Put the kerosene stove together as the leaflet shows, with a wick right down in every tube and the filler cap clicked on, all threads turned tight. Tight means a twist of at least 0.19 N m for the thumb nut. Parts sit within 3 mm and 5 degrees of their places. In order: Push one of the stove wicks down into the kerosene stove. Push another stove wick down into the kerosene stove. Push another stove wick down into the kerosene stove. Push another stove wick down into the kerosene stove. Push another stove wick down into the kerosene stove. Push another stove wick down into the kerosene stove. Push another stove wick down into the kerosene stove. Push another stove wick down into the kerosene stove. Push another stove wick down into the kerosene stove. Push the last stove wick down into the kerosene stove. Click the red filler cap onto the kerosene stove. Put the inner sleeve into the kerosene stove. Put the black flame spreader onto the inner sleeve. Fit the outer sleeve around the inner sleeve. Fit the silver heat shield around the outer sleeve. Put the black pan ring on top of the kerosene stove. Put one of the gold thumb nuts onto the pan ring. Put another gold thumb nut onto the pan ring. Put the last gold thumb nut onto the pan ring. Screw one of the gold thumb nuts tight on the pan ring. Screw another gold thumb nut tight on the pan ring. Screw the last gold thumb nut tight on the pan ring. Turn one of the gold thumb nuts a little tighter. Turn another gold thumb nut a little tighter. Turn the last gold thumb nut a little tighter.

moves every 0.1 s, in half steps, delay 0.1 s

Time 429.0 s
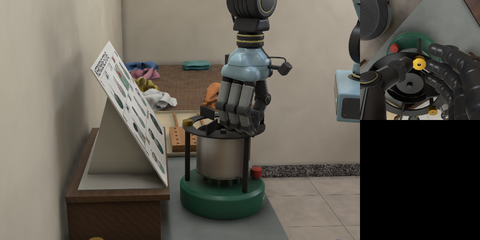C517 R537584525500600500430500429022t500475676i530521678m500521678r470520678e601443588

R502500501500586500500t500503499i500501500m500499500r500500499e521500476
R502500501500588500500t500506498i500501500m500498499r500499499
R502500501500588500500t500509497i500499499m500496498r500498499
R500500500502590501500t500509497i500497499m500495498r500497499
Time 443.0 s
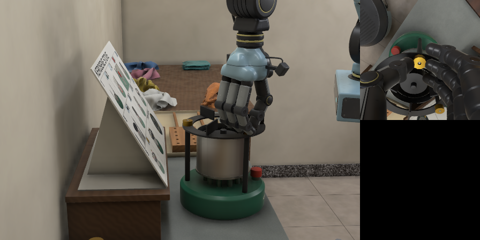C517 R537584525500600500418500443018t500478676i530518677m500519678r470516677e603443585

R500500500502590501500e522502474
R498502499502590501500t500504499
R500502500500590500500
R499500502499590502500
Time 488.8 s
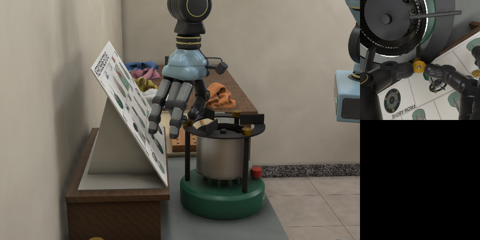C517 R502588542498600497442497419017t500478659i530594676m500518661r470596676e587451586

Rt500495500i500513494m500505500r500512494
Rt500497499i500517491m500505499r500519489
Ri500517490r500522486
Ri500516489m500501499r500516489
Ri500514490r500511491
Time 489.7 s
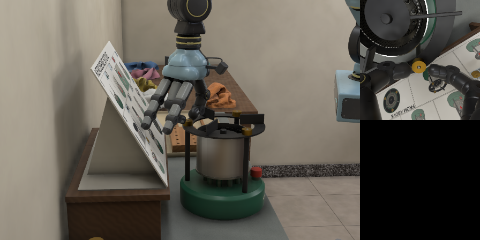C517 R502588542498600497446497416026t500474657i530623659m500523660r470624658e587451586

R502500501500422500500t500501500
R500500500500438500500t500504500m500496500
R500500500500470500500t500505500m500495500
Rm500495500
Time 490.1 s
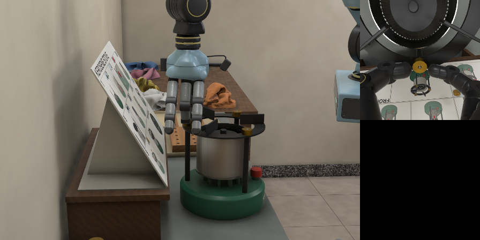C517 R502588543500600497497497400022t500476657i530625657m500521660r470624657e583451592

Rt500503501m500495500
Rt500498500m500495500
Rt500504497i500497503m500490495r500497502
Rt500511493i500495505m500481488r500493506
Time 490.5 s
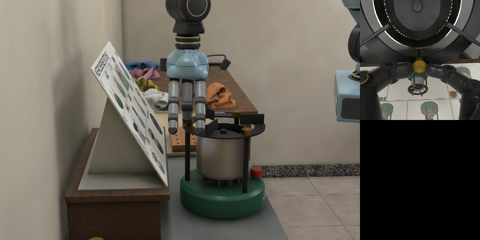C517 R502588542500600497498497400017t500477658i530625657m500518661r470624657e583451592

Rt500517490i500493506m500474482r500492506
Ri500492506r500492506
R500500503500504500500t500518490i500492506m500472481r500492506
Ri500492506r500492505
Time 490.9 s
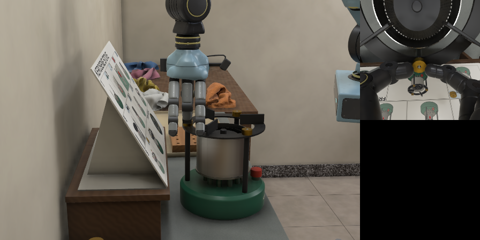C517 R502588542500600497497497400017t500478658i530616664m500518661r470615664e583451592

R500500503500504500500i500492505r500492505
R500502500500506500500i500492505m500471481r500492505
R500502500500506500500i500492505r500492505
R500502500498514499500i500492505r500492504
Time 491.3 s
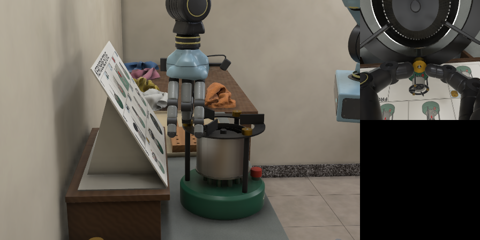C517 R502588542499600497494497400017t500478658i530607670m500518661r470606670e584451592

R499502502498528499500i500492505r500492504e508498486
R499502502500538500500i500495503r500493504
R500502500502542501500
R500502500500534500500
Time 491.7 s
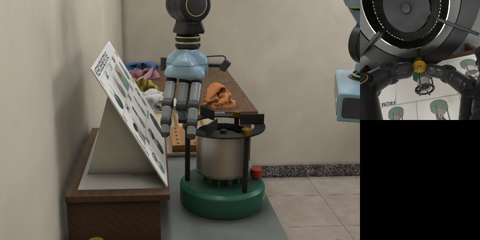C517 R502588542499600497475497403017t500478658i530599675m500518661r470597675e585451589

R500502500500518500500
hold
hold
R502502501500516500500
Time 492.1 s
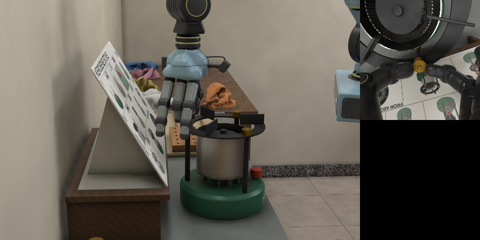C517 R502588542499600497464497407017t500478658i530599675m500518661r470595676e586451588

R502502501500530500500
R500500500499534502500
R499500502499532502500
R500500500500522500500
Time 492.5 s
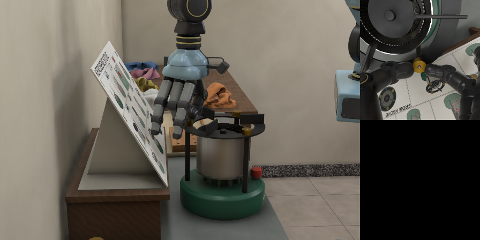C517 R502588542498600497447497415016t500478658i530599675m500517661r470595676e587451586

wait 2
Rt500513493m500478487
Rt500505498m500492496
Rt500499500m500500501
Rm500501500
Rt500498500
Rm500502500
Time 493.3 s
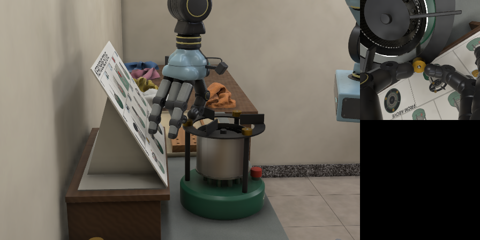C517 R502588542498600498442497419017t500478658i530599675m500517661r470595676e587451586

Rt500497500i500506497m500505500r500507497
Rt500494500i500514491m500507500r500516491
Ri500518488m500507499r500517490
Ri500517488r500516490
Ri500513490r500515489
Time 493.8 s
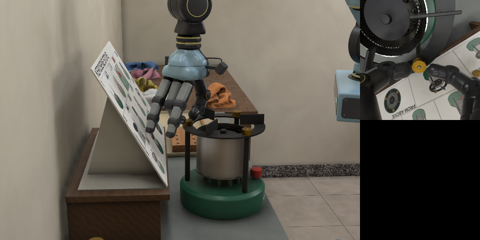C517 R502588542498600498442497419027t500473658i530610668m500524661r470608670e587451586

Rr500511491
R502494501500502500500i500503497
R502464501500514500500i500504496r500505496
R505432504500532500500t500501500
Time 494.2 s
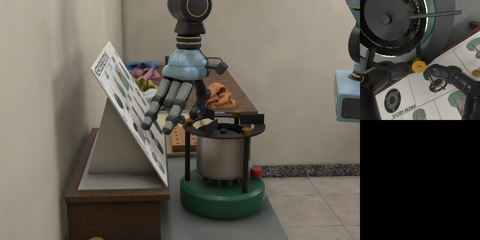C517 R502588542498600498441497419032t500471658i530621661m500526660r470620661e588451586

R525436517500556500500
R548458532500574500500
R562480540500582500500
R568492542500584500500
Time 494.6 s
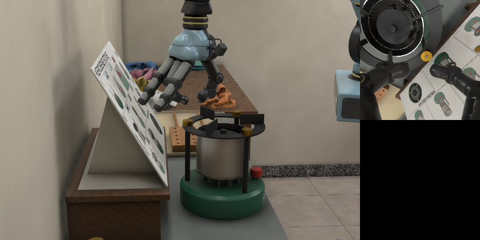C517 R507576546497600498415496447031t500472658i530621661m500526660r470625657e598445588

R570500544501584498500
R570502544501584498500
R570502544501582498500e556478513
R567502541501578498500
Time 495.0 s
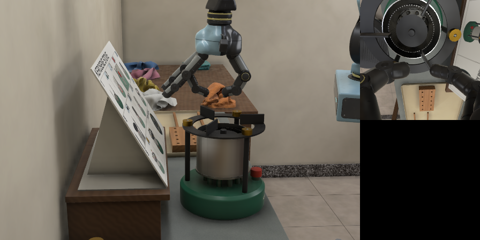C517 R522575555496600499400497507031t500472658i530621661m500526660r470625657e611438592

R561502539501572498500
R542502527501552498500
R519500512
R502500501503504500500
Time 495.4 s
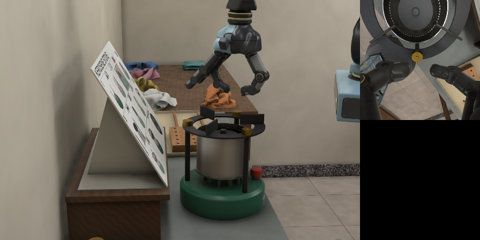C517 R534576563497600501417497555031t500472658i530621661m500526660r470625657e620435596

hold
hold
R500502500
R500518500
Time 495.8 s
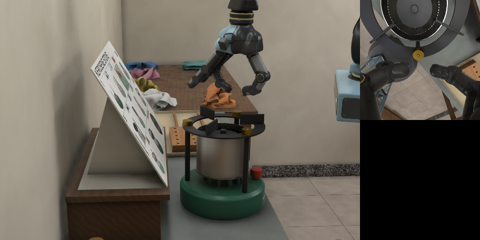C517 R535576564497600502418497557031t500472658i530621661m500526660r470625657e620435596

R502534501
R502544501
R502546501
R502538501
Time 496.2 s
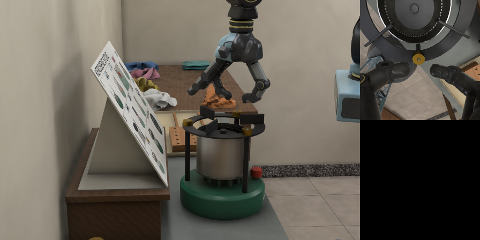C517 R535582563498600502418497557031t500472658i530621661m500526660r470625657e617436593

R502526501t500501500i500504496m500498500
R500512500t500505500m500495500
Rm500495500
Rm500495500
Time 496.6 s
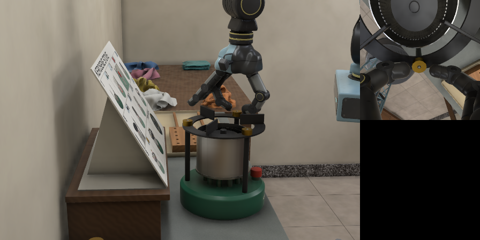C517 R535588564498600502418497557028t500473658i530620661m500524660r470625657e614438590

Rt500503500m500495500
Rt500503500m500495500
Rt500503500m500495500
Rt500504500m500495500
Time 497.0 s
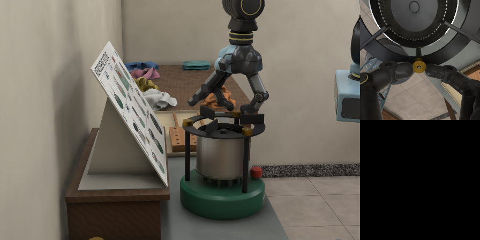C517 R535588564497600502418497557018t500477658i530620661m500518660r470625657e614438590

Rt500502498i500504496m500495497r500499501
Rt500509495i500501499m500485491r500495504
Rt500515490i500497502m500475483r500493506
Rt500517490i500494504m500473482r500493506
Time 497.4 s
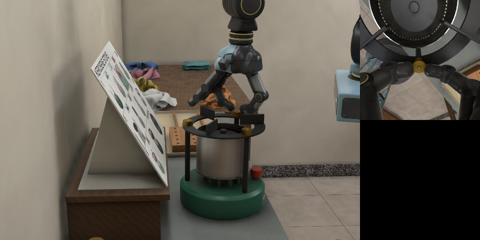C517 R535588564497600502418497557016t500478658i530617663m500517661r470621660e614438590

Rt500518489i500494504m500471481r500492506
R502500501500502500500i500497502r500492506
R502500501500504500500i500499500r500492506
R502500501500504500500r500492505
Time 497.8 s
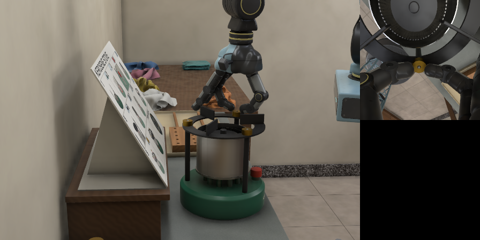C517 R535588564497600502418497557016t500478659i530606671m500517661r470613666e614438590

R502500501500504500500r500492505
R502500501500504500500
R502500501500508500500i500505497r500493504
R502500501500524500500
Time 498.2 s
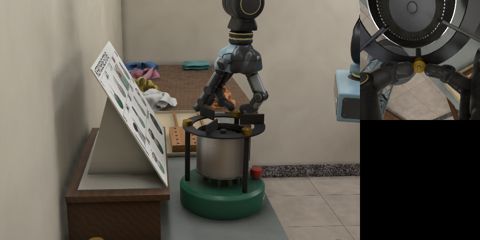C517 R535588564498600502420497560016t500478659i530602674m500517661r470605672e614438590

R502500501500538500500
R502500501500546500500
R502500501500548500500r500498501
R502500501500548500500e509506479
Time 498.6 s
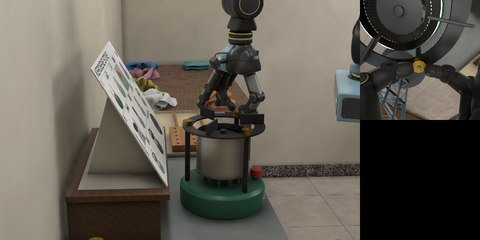C517 R535588564498600502440497580016t500478659i530607671m500517661r470600674e615438588

R500500500500548500500
R501500498502550501500
R500500500502550501500
R500500500500548500500
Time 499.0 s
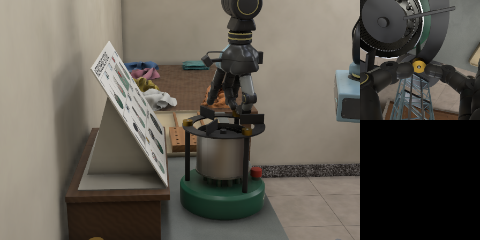C517 R535588564499600503472497596016t500478659i530608671m500517661r470599675e616439584

R500500500500548500500
R500500500500548500500
R500500500502546501500
R500500500502530501500
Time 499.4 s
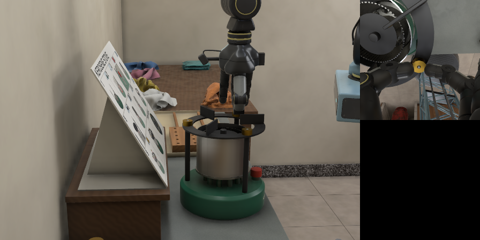C517 R535588564500600503506497600016t500478659i530608671m500517661r470599675e617440581

R500500500500512500500
hold
hold
R500500500500516500500
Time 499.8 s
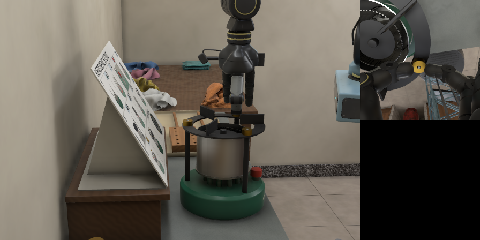C517 R535588564500600503514497599016t500478659i530608671m500517661r470599675e618441580

R500500500500530500500
R501500498500534500500
R501500498500532500500
R500502500500522500500
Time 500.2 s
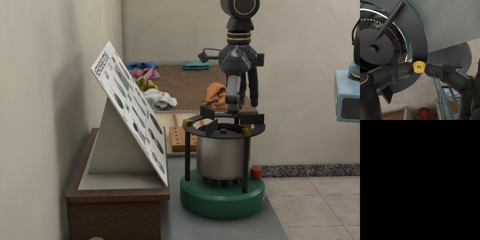C517 R535588564501600502532497595016t500478659i530608671m500518661r470599675e618441579

R500502500
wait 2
Rt500510495m500484491
Rt500501500m500499500
Rt500499500m500501500
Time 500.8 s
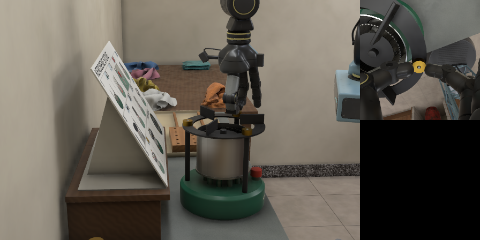C517 R535588564501600502537497593016t500478659i530608671m500518661r470599675e619441578

hold
Rt500498500m500501500
Rt500498500m500502500
Rt500495500i500501499m500506500r500502499
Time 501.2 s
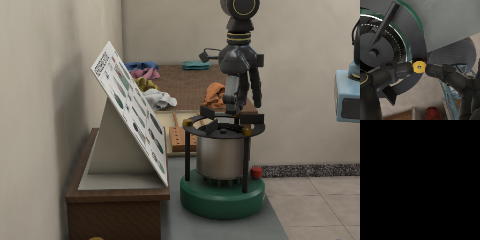C517 R535588564501600502538497592018t500477659i530608671m500518661r470599675e619441578

Rt500493499i500508494m500509499r500513492
Rt500495499i500511492m500507499r500519488
Rt500498499i500511492m500503499r500519487
Ri500507495r500514490
